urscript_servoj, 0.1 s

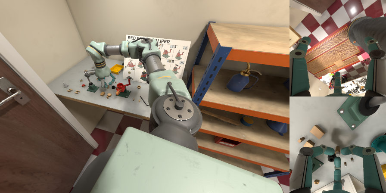R joints 93 66 -99 79 -120 101 -128, 497 -514 24, 0 0 -100, 36 -93 0, 20, tips 0 -18 132, 15 9 133, -15 9 133. L joints -9 118 28 122 -92 107 -83, 326 355 243, 0 0 -100, 0 -100 0, 142, tips 0 82 147, 71 -41 147, -71 -41 147. Torso joints 316. Base. Head -68 46. Camera 54 -90 502, 26 -64 -73, -93 -37 0
servoj([1.6208, 1.1443, -1.7269, 1.3871, -2.0898, 1.7645, -2.2397]) # right
rq_move(220) # right
set_thumb([0.000, -0.018, 0.132]) # right
set_index([0.015, 0.009, 0.133]) # right
set_middle([-0.015, 0.009, 0.133]) # right
servoj([-0.1627, 2.0537, 0.4860, 2.1374, -1.6049, 1.8661, -1.4467]) # left
rq_move(0) # left
set_thumb([0.000, 0.082, 0.147]) # left
set_index([0.071, -0.041, 0.147]) # left
set_middle([-0.071, -0.041, 0.147]) # left
set_torso([0.316])
set_base([0.000, 0.000, 0.0000])
set_head([-1.1919, 0.8004])

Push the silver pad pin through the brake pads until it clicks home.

servoj([1.6196, 1.1451, -1.7265, 1.3879, -2.0897, 1.7629, -2.2388]) # right
rq_move(232) # right
set_thumb([0.000, -0.013, 0.132]) # right
set_index([0.011, 0.006, 0.133]) # right
set_middle([-0.010, 0.007, 0.133]) # right
set_head([-1.1904, 0.8003])
